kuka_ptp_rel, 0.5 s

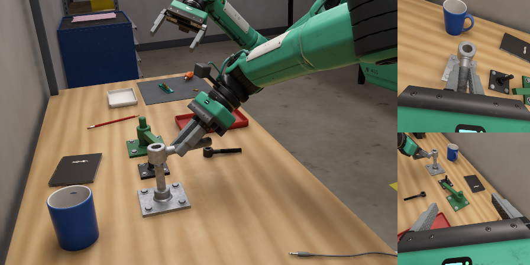R joints 7 54 27 119 -91 78 -46, 532 -429 264, 68 54 -50, 73 -57 39, 110. L joints 98 9 -113 100 40 -75 -72, 658 -54 116, 78 -1 -63, 0 -100 1, 19. Torso joints 642. Camera 881 685 480, -31 -86 -40, -93 37 -7

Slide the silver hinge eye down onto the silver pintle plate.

R: PTP_REL {A1 0.04, A2 0.01, A3 -0.07, A4 -0.04, A5 -0.01, A6 -0.02, A7 -0.01}
L: PTP_REL {A1 -1.20, A2 -0.28, A3 -0.66, A4 -0.68, A5 -1.23, A6 0.38, A7 0.55}
L: GRIP(0.3)
